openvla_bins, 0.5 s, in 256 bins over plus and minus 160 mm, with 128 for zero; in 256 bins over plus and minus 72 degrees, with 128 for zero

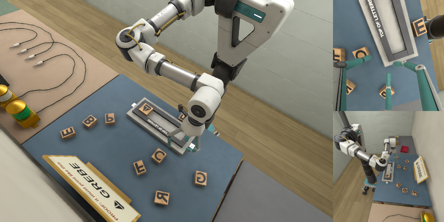R 78 143 774, -11 57 82, 99 1 13, 60, tips 0 -65 200, 19 11 200, -19 11 200. Base. Camera 779, 11 -57 -81

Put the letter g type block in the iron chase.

151 151 115 136 89 73 87 128 128 128 128 128 128 128 128 128 128 128 128
